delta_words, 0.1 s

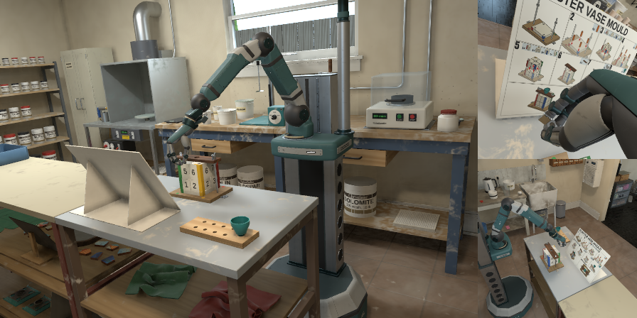R -252 355 1373, 7 99 -13, -96 3 -27, 7, tips 15 35 124, 24 56 126, 6 59 125. Base. Camera 1346, -2 26 97, 100 8 0

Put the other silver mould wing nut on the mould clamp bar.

R left 10 up 14 away 56 cw 6 tipright 1 close 7t502512496i499495498m500495498
